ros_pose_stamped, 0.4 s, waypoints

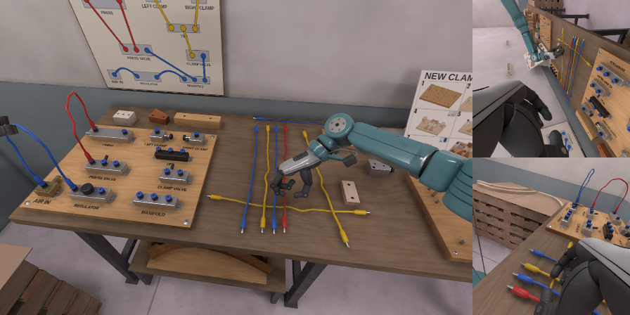R 443 -234 65, -43 17 -89, 34 94 2, 10, tips 17 29 106, 18 65 108, 6 44 74. L 525 318 336, 75 -15 -64, 20 98 0, 10, tips 18 -29 106, 18 -65 108, 6 -43 74. Base. Head -13 46. Camera 134 -18 584, 68 -15 -72, -22 -98 0
right_pose: {position: {x: 0.4433, y: -0.2339, z: 0.0647}, orientation: {x: -0.166, y: -0.957, z: -0.049, w: 0.232}}
right_gripper: {position: 0.0102}
right_thumb: {thumb_x: 0.0171, thumb_y: 0.0289, thumb_z: 0.1064}
right_index: {index_x: 0.0177, index_y: 0.0646, index_z: 0.1080}
right_middle: {middle_x: 0.0058, middle_y: 0.0437, middle_z: 0.0739}
left_pose: {position: {x: 0.5248, y: 0.3180, z: 0.3355}, orientation: {x: 0.090, y: 0.902, z: -0.043, w: 0.420}}
left_gripper: {position: 0.0100}
left_thumb: {thumb_x: 0.0177, thumb_y: -0.0292, thumb_z: 0.1064}
left_index: {index_x: 0.0176, index_y: -0.0650, index_z: 0.1075}
left_middle: {middle_x: 0.0065, middle_y: -0.0434, middle_z: 0.0742}
base: {forward: 0.0000, left: 0.0000, turn_left: 0.000}
head: {pan: -0.219, tilt: 0.800}

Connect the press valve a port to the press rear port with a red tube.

right_pose: {position: {x: 0.4276, y: -0.2226, z: 0.0059}, orientation: {x: -0.163, y: -0.953, z: -0.044, w: 0.250}}
right_gripper: {position: 0.0106}
right_thumb: {thumb_x: 0.0176, thumb_y: 0.0304, thumb_z: 0.1063}
right_index: {index_x: 0.0177, index_y: 0.0634, index_z: 0.1079}
right_middle: {middle_x: 0.0057, middle_y: 0.0438, middle_z: 0.0747}
left_pose: {position: {x: 0.5248, y: 0.3181, z: 0.3354}, orientation: {x: 0.090, y: 0.902, z: -0.043, w: 0.420}}
left_thumb: {thumb_x: 0.0176, thumb_y: -0.0290, thumb_z: 0.1060}
left_index: {index_x: 0.0176, index_y: -0.0648, index_z: 0.1075}
left_middle: {middle_x: 0.0065, middle_y: -0.0435, middle_z: 0.0744}
base: {forward: 0.0001, left: 0.0001, turn_left: 0.000}
